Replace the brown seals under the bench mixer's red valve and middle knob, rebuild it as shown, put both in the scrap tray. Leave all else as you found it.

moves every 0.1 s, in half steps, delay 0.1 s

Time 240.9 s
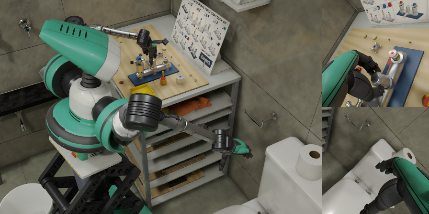C542 R556777484500600501578499563096t515488623i521606624m504606625r487607622l472604602e479676443 L477776654499600500484500401027t514477625i523434625m506436626r490460566l479461560e388721643

L500500500500546500500t502478494i499509497r500500497l501500497
L502500500498588500500i499510497r500500497e426514497
L502500498498606498500l500500498
L502500496498610498500r499500497l500500498
L502498494500604498500e455512491
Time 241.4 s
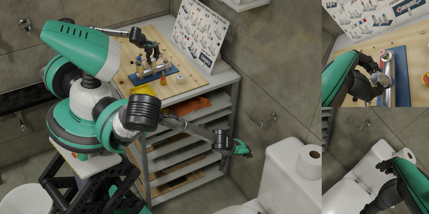C542 R556778484500600501578500563096t515488623i521606624m504606625r487607622l472604602e479676443 L477777654499600500435499424025t515475624i524434625m506436625r491460561l479461555e376724642

L502498494500596498500m499511496r500499497l500499498
L500500494498592498500
L500498494498590498500
L500498494498590500500r499499499l500499499
L500500494498596500500e553502511
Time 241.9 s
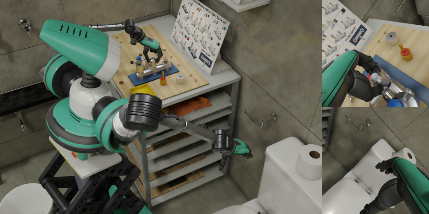C542 R556778484500600501578500563096t515488623i521606624m504606625r487607622l472604602e479676443 L477777654499600501400499505025t513474624i524434625m505436625r490459558l479460553e371727641

L498500494498602500500
L498500494498608500500r500499499l500499499
L498500494498612502500
L496498494498612502500e614500495
L496498496500604502500
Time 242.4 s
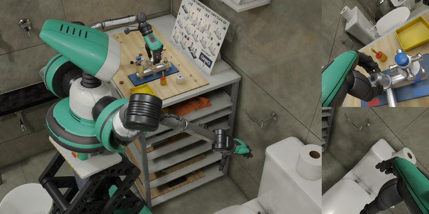C542 R556778484500600501578500563096t515488623i521606624m504606625r487607622l472604602e479676443 L477777654500600501447500585025t513474624i524434625m505436625r490458556l478458551e392729643

L496498496500564502500
L496498496500522502500
L496498498500504502500
L496498498
hold
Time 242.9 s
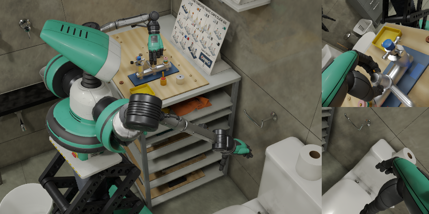C542 R556778484500600501578500563096t515488623i521606624m504606625r487607622l472604602e479676443 L477777653501600500494500600025t514475624i524435625m505437625r490458556l478458551e406729641

L500498498500500500500
hold
hold
hold
L500498498500500500500
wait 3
Lt503480494m500509496
L496498498500500502500t501490498i499505499m500504498
L494498498t499500500i500499500m500499500
L494498498500498502500t500501500
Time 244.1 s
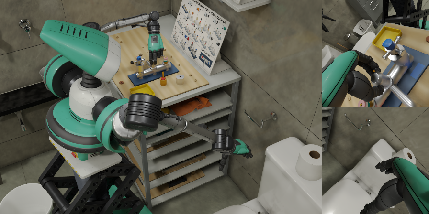C542 R556778484500600501578500563096t515488623i521606624m504606625r487607622l472604602e479676443 L478777653501600500495500600025t514476624i524435625m505437625r490458556l478458551e407729641

L496498498500492502500t501501500i500498500m500499500
L498500500502454502500t501501500i500497500m500498500
L500500502502412500500t501501500m500498500
L498500502500392498500i500499500m500498500e386496509
L498498500500388498500t501500500m500497500r500501502l500501501
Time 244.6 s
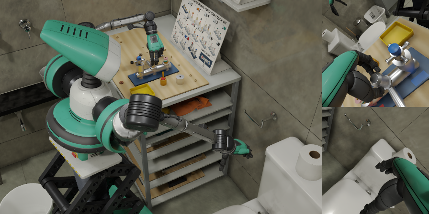C542 R557778484500600501578500563096t515488623i521606624m504606625r487607622l472604602e479676443 L477777653499600501462499592031t514479625i524431625m505434625r490458556l478458551e397729643

L498498500500390498500t501499500m500497500l501502502
L500498500500394498500
L502496500500400498500t500499500r500500502l500500502e437486488
L500498500500406498500t500499500i500499500m501499500r500500503l500500502
L500498502502410498500t500499500r500500504l501502503
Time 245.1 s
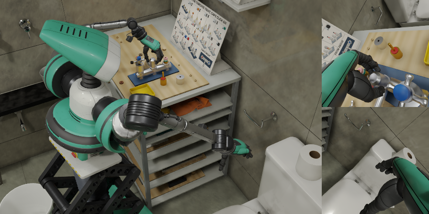C542 R556777484500600501578500563096t515488623i521606624m504606625r487607622l472604602e479676443 L477777653498600500402498517033t515478625i524431625m505430625r490459559l478460553e373727642

L500500502502410498500r500500504l501502503
L500498500502408498500t500499500l501501503
L498500502502400500500r500500502
L500500502502392502500r500500502e559476510
L500498502502390502500l500500501
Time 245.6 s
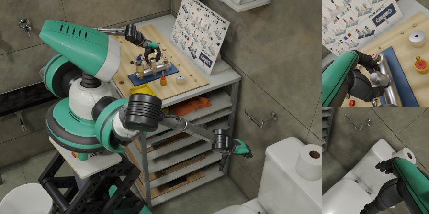C542 R556777484500600501578499563096t515488623i521606624m504606625r487607622l472604602e479676443 L477777654499600499424499435032t515477625i524430625m506430626r490459564l479462558e373725642

L500498502502396502500r500501501
L500498502502434502500r500501501l500499501
L498498500502476502500
hold
L498500500
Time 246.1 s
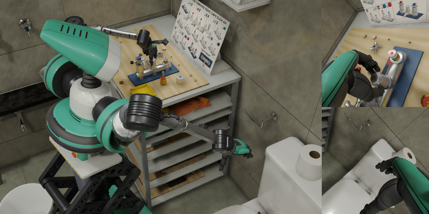C542 R557778484500600501578500563096t515488623i521606624m504606625r487607622l472604602e479676443 L477776654500600500485500401033t515478625i524430625m506430626r490460566l479461559e388721643

Lt500498499i500502500m500503499
Li500504501m500505500
Lt500499500i500504500m500505500
Li500506500m500504500
L500498500500502500500i500502500m500505500
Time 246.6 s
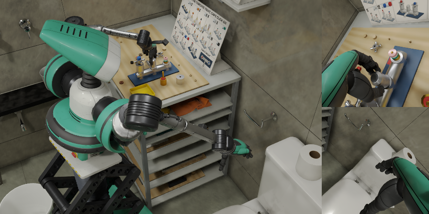C542 R556778484500600501578499563096t515488623i521606624m504606625r487607622l472604602e479676443 L476777654499600500485500401029t515477624i524433626m506434625r490460566l479461559e388721643

Lm500505500
L500500500500508500500t501495499i499504499m500501499
L500500498500546500500t501487498i499508498m500503498r500500498l500500499e458502499
L502500498498588500500t501483496i499509497m500505497r500500497l501500497
L502500498498606500500t501484496i498510497m500507497r500500497
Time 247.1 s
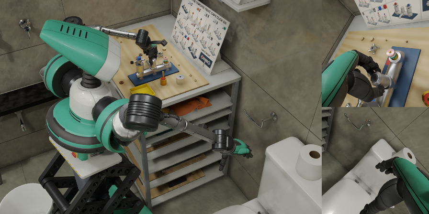C542 R557778484500600501578500563096t515488623i521606624m504606625r487607622l472604602e479676443 L477777654499600500470500405026t515477625i524435626m506436625r490460565l479461559e385721643

L500500496500610498500t501483496i498511497m500508497r500500497l501500497
L500498496500604498500t501481495i498512497m500509497r500500497e451512491
L500498496498596498500i498513496m500510496r500500497l500500498
L500498496498592498500r500500497l500500498
L500498496498590498500t503481495l500499498
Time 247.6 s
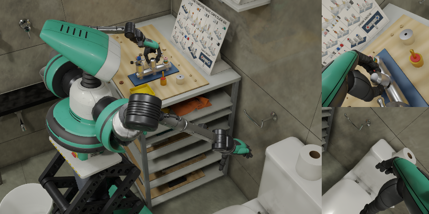C542 R556778484500600501578500563096t515488623i521606624m504606625r487607622l472604602e479676443 L477777654498600501404499471025t514475624i524435626m506436625r490460560l479461555e370726641

L500498496498590498500r500499498l500499498
L498498494498596500500
L498498494498604500500e573500511
L498498494498608500500r499499499l500499499
L498498496500610500500
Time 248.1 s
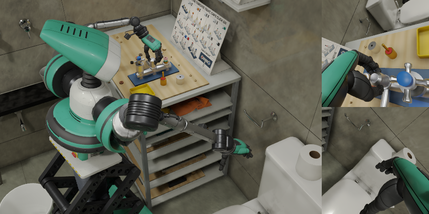C542 R557778484500600501578500563096t515488623i521606624m504606625r487607622l472604602e479676443 L477777654499600501418499557025t514475624i524435626m506436625r490459558l479460552e381728643

L496498496500610502500
L496498496498604502500r500499499l500499499e607498485
L496498498498564502500
L496498498500522502500
L496498498
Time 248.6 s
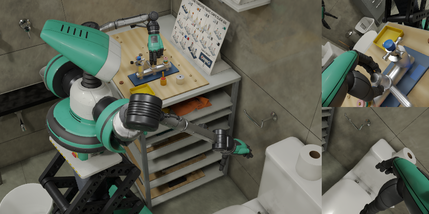C542 R557778484500600501578500563096t515488623i521606624m504606625r487607622l472604602e479676443 L477777653500600499492501600025t514476625i524436626m506437625r490458556l478458551e406728642

hold
L498498500500500500500
hold
hold
Lt504479494i498511497r500499499
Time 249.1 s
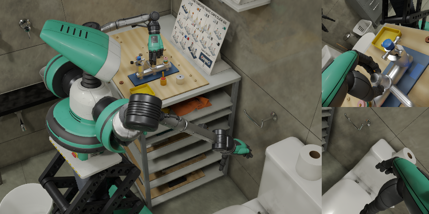C542 R556778484500600501578500563096t515488623i521606624m504606625r487607622l472604602e479676443 L477777653500600499495501600025t514476625i524436626m506437625r490458556l478458551e407728641

L498498500500500500500
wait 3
Lt503481495
Lt502491498i499505498m500504498
L496498498502498502500t500501500i500499500m500499500
hold
L496498500500490500500t500501500i500498500m500498500
L498500500500452500500t501501500i500498500m500498500
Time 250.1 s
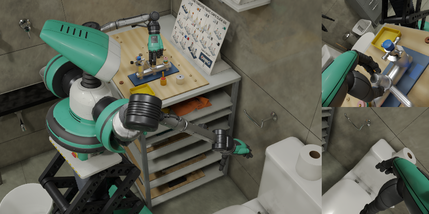C542 R556778484500600501578500563096t515488623i521606624m504606625r487607622l472604602e479676443 L477777653499600500494500600029t514478625i524434626m506435625r490457556l478458551e407728641

L500500500502412500500t501502500i500496500m500497500
L498498502500392500500t501502500e388498509
L498498502500388498500r500500501
L500498500500390498500t500499500i500498500m500498500r500501502l500501501e397490493
L502496500500394498500t500498500
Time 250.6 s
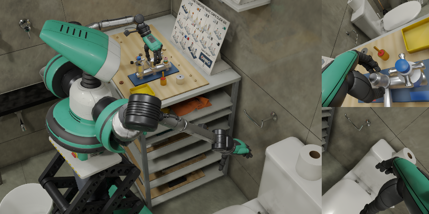C542 R556777484500600501578499563096t515488623i521606624m504606625r487607622l472604602e479676443 L477777653498600500421498561035t515480625i524430626m506431625r490457556l478458551e385728644

L502496500502400496500l500501501
L500498500502406496500r500500502l501501502
L500498500500410498500t500499500i500501500r500500504l501502503
L500500500500412500500t500499500i499501500r500501503l501501505
L500500500502412500500t500499500r500500502e510484501
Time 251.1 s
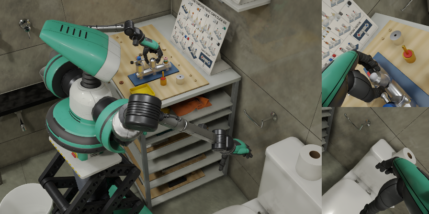C542 R556777484500600501578499563096t515488623i521606624m504606625r487607622l472604602e479676443 L477777654499600499403499475034t515478625i524429626m506430625r490458560l479460554e370726641

L500498502502404500500t500499500r500500502l500500504
L500498502502394500500r500500502l500500502
L500500502502390500500r500500502l500500502e579476509
L500500502502394502500r500500502
L500498500502430502500
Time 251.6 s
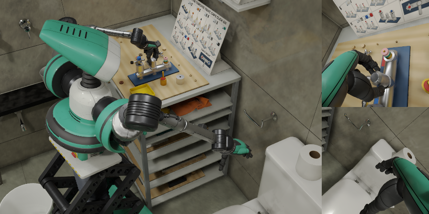C542 R556777484500600501578499563096t515488623i521606624m504606625r487607622l472604602e479676443 L477777654500600499464499407033t515477625i523430626m506430625r490459563l478461559e380722642

L500500498502474502500r500501501
Lr500501501
Lt500498500r500501501
Li500504500m500503500
Li500506500m500505500r500500501
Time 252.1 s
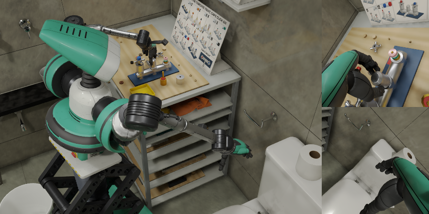C542 R556777484500600501578499563096t515488623i521606624m504606625r487607622l472604602e479676443 L476777654500600500484500401033t515477625i523430626m506430625r490460565l478460559e388720643

Lt500499500i500507500m500505500
Li500502500m500505500
Li500501499m500505499
L500500500t501497499i500504499m500501499
L500500500500506500500t501489498i499508499m500503499r500500499
L502500498500542500500t502481495i499511497m500506497r500500497l500500497
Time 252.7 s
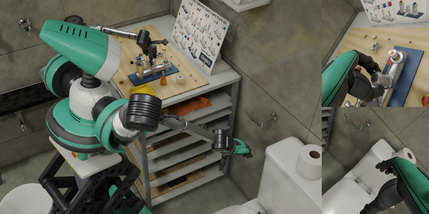C542 R556778484500600501578499563096t515488623i521606624m504606625r487607622l472604602e479676443 L476777654500600500484500401028t515478625i524435626m506436625r490460566l478460559e388720643

L502498498500584500500t502477493i498512496m499509496l501500497e430510496
L500498498498606500500t502478494i498513496r500500497
L502498496498610500500r500500497l501499498
L502498496500602498500t502480495r500500497l500500498
L500498496500594496500r500500497l500500498
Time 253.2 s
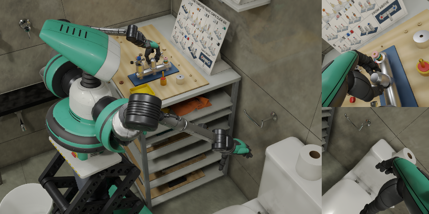C542 R556777484500600501578500563096t515488623i521606624m504606625r487607622l472604602e479676443 L477777654498600500416498445024t514474624i524434626m505436625r490460561l479460556e373724642

L500498496498590498500r500500497l500500498
L500498494498588500500e510502503
L500498494498588500500i498514495r500499498l500499498
L498498494498594500500
L498498494498602500500
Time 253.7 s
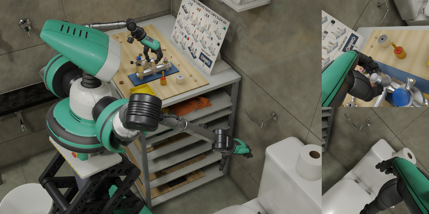C542 R556778484500600501578500563096t515488623i521606624m504606625r487607622l472604602e479676443 L477777654499600501404499526024t513474624i524435626m505436625r490459558l479459552e373726642

L498498494498608500500t504480495i498514496r499499499l500499499e589504510
L496498494498610502500
L496498496500612502500
L496498496500608502500t505480494r500499499e611498487
L496498496498574502500
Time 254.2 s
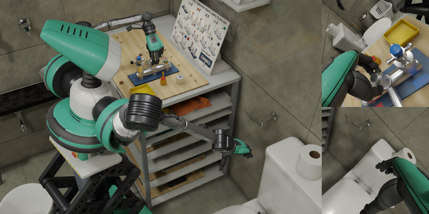C542 R557778484500600501578500563096t515488623i521606624m504606625r487607622l472604602e479676443 L477777653500600500472500596024t513475624i524435626m505436625r490458557l478458551e396729643

hold
L494496500500506502500
L494496500
hold
L498498498500500500500
Lt505478494m501507497r500499500
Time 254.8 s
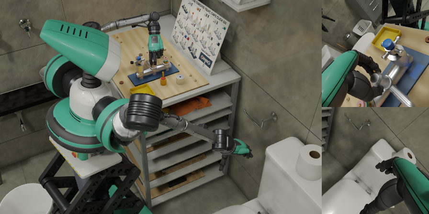C542 R557778484500600501578500563096t515488623i521606624m504606625r487607622l472604602e479676443 L477777653500600499495501600025t513476624i524436626m505437625r490458556l478458551e407728641

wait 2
Lt505479494i498512496
L496498500t502490498i499506498m500503499
L494498500502498502500t499500500i500499500m499500500
Lt500501500m500499500
L494498500502490500500t500501500i500498500m500499500
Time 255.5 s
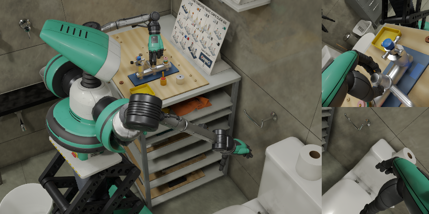C542 R557778484500600501578500563096t515488623i521606624m504606625r487607622l472604602e479676443 L477777653500600499495500600027t513477625i524435626m506436625r490457556l478458551e407728641

L496498502502452500500t501501500i500498500m500498500
L498498502500410500500t501502500i500497500m500497500
L498500502500392500500m500498499e390496509
L500498500500388498500t501500500
L500498500500390498500t500499500
